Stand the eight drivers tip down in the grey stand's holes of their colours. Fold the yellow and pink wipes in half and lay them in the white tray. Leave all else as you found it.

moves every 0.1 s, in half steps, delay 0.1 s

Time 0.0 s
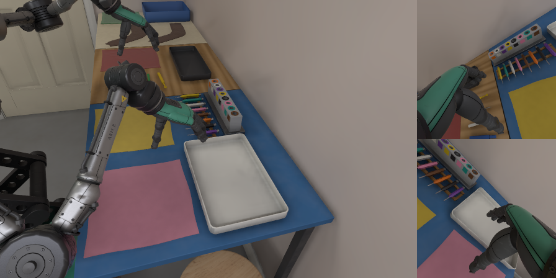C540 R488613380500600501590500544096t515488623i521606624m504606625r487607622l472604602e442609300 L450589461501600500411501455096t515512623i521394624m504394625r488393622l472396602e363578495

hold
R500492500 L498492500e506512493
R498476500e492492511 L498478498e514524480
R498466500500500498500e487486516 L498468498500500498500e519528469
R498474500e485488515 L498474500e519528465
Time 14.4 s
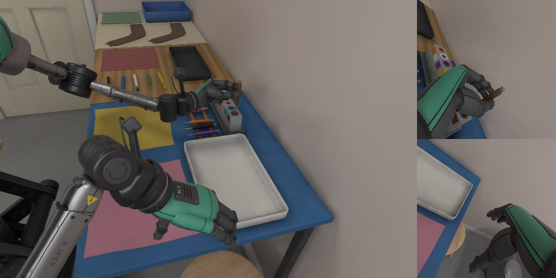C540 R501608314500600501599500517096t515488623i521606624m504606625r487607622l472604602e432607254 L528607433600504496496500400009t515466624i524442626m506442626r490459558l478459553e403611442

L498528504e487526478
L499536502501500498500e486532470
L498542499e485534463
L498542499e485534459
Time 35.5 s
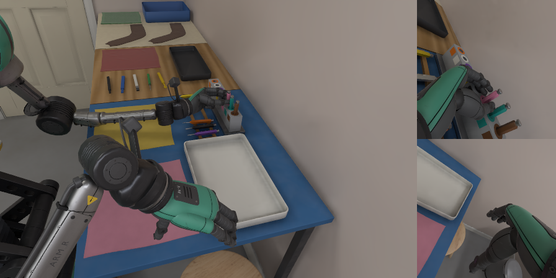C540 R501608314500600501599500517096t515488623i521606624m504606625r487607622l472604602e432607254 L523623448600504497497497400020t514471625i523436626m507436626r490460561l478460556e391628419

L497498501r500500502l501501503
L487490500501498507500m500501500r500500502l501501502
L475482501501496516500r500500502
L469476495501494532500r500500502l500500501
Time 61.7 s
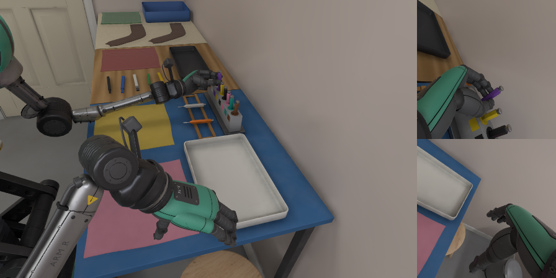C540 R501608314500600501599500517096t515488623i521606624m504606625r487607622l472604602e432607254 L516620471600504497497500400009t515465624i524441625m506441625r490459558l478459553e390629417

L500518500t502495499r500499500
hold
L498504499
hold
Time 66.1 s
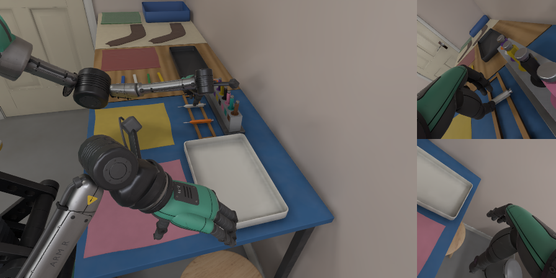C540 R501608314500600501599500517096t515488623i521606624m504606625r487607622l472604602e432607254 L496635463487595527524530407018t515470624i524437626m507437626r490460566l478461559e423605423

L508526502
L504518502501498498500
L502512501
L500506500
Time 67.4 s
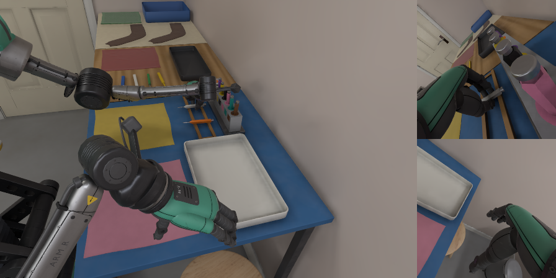C540 R501608314500600501599500517096t515488623i521606624m504606625r487607622l472604602e432607254 L497640463488595527527530408010t515467625i524442626m507442626r490460566l478461559e424605422

L500486500t501492498i499504499m500504498
L501470503500502496500r500500497
L501454507498506481500m500504499r500500497l500500498
L503442513498510465500
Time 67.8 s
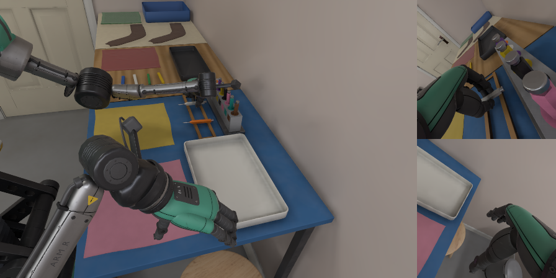C540 R501608314500600501599500517096t515488623i521606624m504606625r487607622l472604602e432607254 L498635464494596527526528408009t515466624i524442626m507442625r490460562l479461556e422606424

L503436517500514453500r500499497l500499498
L503436520500516444500
L505438521499518441500
L507440522497518440500
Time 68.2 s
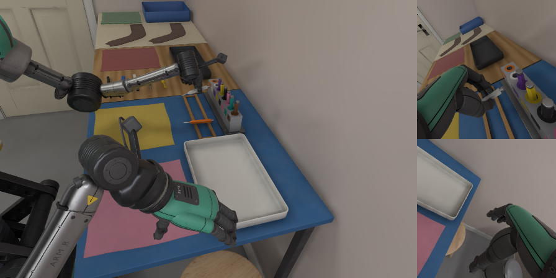C540 R501608314500600501599500517096t515488623i521606624m504606625r487607622l472604602e432607254 L500621468533591525524517405009t515466624i524442626m506442626r490459559l478460554e410614430

L507450522498518438500r500499499l500499499e434530524
L505462521498518438500
L505472521500518439500
L506476519500518439500
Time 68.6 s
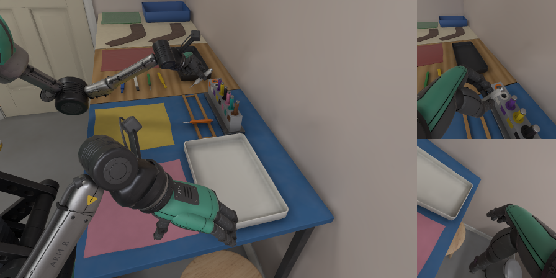C540 R501608314500600501599500517096t515488623i521606624m504606625r487607622l472604602e432607254 L503612472572568517517507402009t515466624i524442626m506442626r490458559l478459553e396620433

L508478520498518438500
L511482522498518438500
L524490524498518438500
L538498522499518441500
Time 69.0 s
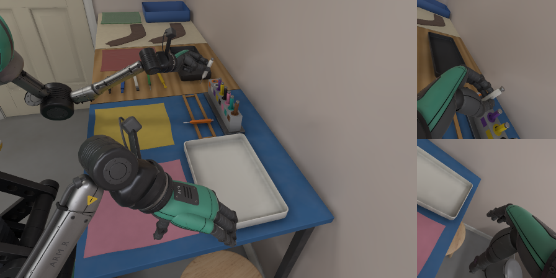C540 R501608314500600501599500517096t515488623i521606624m504606625r487607622l472604602e432607254 L507606476595530505505501400009t515466624i524442626m506442626r490458558l478459553e385625432

L540504518500514453500
L537508512499510466500e523504478
L522506505498506481500
hold
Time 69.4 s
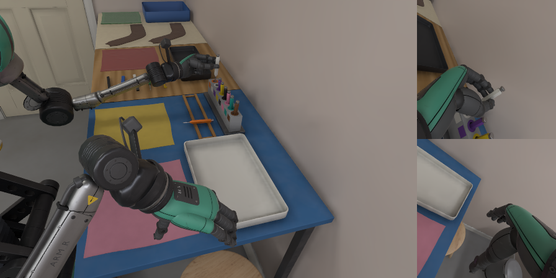C540 R501608314500600501599500517096t515488623i521606624m504606625r487607622l472604602e432607254 L514606478600505497497499400009t515466624i524442626m506442626r490458558l478459553e388626428

L500500500501500498500
hold
hold
L500506500
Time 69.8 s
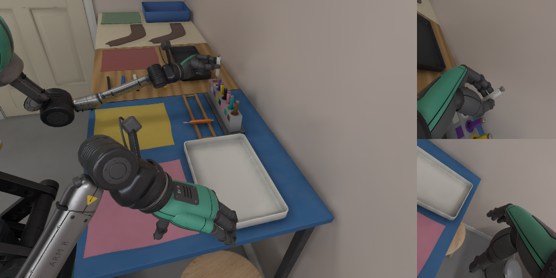C540 R501608314500600501599500517096t515488623i521606624m504606625r487607622l472604602e432607254 L514606478600504497497500400009t515466624i524442626m506442626r490458558l478459553e388626428

L500516500
L499530502
L499538502
L500544500
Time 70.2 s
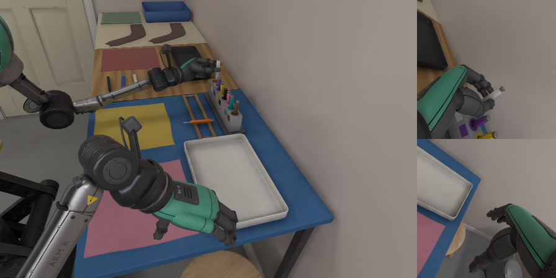C540 R501608314500600501599500517096t515488623i521606624m504606625r487607622l472604602e432607254 L514612479600504497497500400009t515466624i524442626m506442626r490458558l478459553e388627424

L499540502
L500536500
L498532499
L498526499
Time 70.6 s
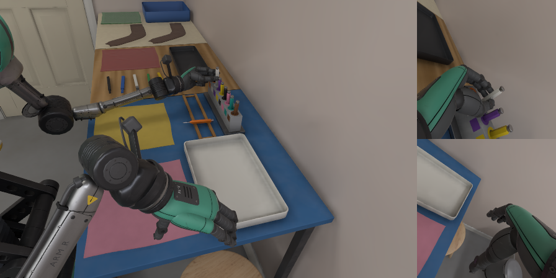C540 R501608314500600501599500517096t515488623i521606624m504606625r487607622l472604602e432607254 L514620479600504497497500400009t515466624i524442626m506442626r490458558l478459553e390629420

L500520500
hold
hold
hold
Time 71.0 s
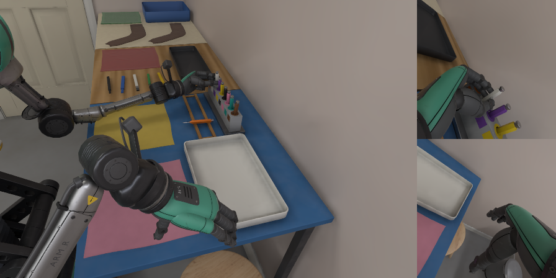C540 R501608314500600501599500517096t515488623i521606624m504606625r487607622l472604602e432607254 L514623479600504497497500400008t515466624i524442626m507442626r490458558l478459553e391629418

hold
Lt500495499m500503499
Lt500498500i500501500m500501500
Lt500501500i500499500m500499500
L498500499t500501500i500498500m500499500
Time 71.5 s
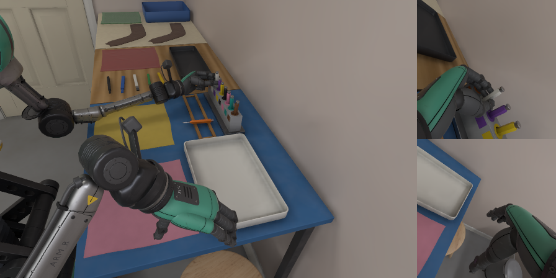C540 R501608314500600501599500517096t515488623i521606624m504606625r487607622l472604602e432607254 L514623479600504497497500400010t515466625i524442626m507441626r490458558l478459553e391629418

Lt500502500i500498500m500498500
Lt500502500i500497500m500497500
Lt500504500i500496500m500496500
Lt500502499m500496499r500501503l500501502
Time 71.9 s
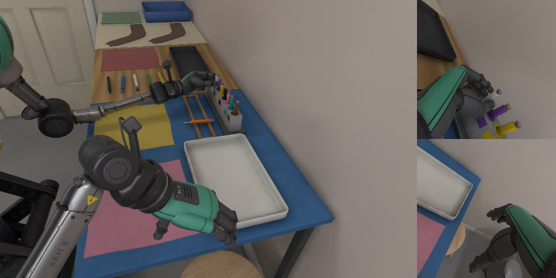C540 R501608314500600501599500517096t515488623i521606624m504606625r487607622l472604602e432607254 L514623479600504497497500400015t515469625i524439626m507439626r490458558l478459553e390629418

Lm500498499r500502503l500501504
Lr500502504
L497498501499500502500r500501503l500500503
L487490503500498509500
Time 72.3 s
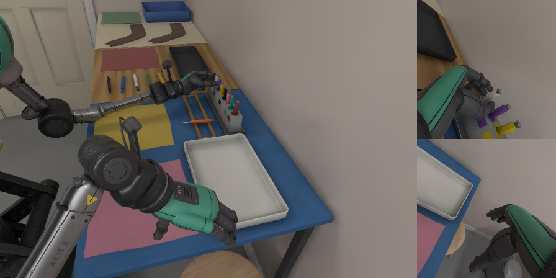C540 R501608314500600501599500517096t515488623i521606624m504606625r487607622l472604602e432607254 L514623479600504497497500400019t515470624i524436626m507436625r490461562l478460557e390629418

L476480499503496517500t500500501r500500502e460496547
L471474487504492531500r500499503l501501502e456490559
L472476472504490545500
L481480454504490554500
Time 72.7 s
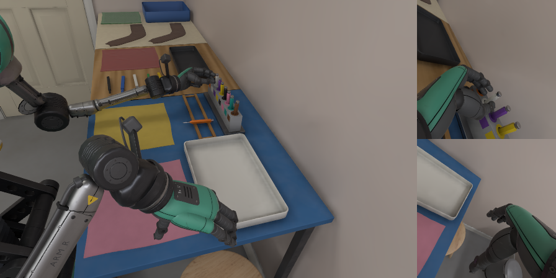C540 R501607314500600501599500517096t515488623i521606624m504606625r487607622l472604602e432607254 L509619478598521502501501400019t515470625i524436626m507436625r490460565l478460559e383627428

L489484443506488559500
L495486439505488561500
L497488440506488559500
L497492440506486559500e578476488
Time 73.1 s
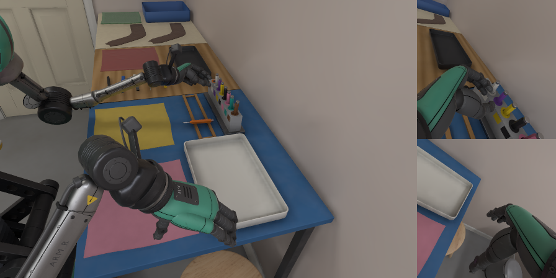C540 R501608314500600501599500517096t515488623i521606624m504606625r487607622l472604602e432607254 L506618466581558511509506401019t515470625i524436626m507436625r490460566l479461559e392625429

L498498443505486561500
L500510444505486561500
L500522444505488561500
L500530444506488559500
